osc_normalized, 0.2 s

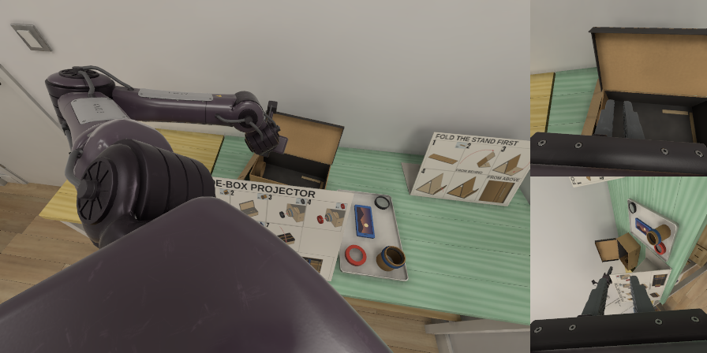R 507 -239 1053, 13 93 -34, -38 -27 -89, 32. L 418 474 966, 48 46 -75, 59 -80 -12, 13. Base. Head 54 54. Camera 97 60 1499, 34 48 -81, 81 -59 0

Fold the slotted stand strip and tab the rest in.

[0.000, 0.000, 0.000, 0.000, 0.000, 0.000, 0.42, -0.078, -0.054, -0.144, -0.072, 0.199, -0.062, 0.77, 0.000, 0.000, 0.000, 0.000, 0.000]
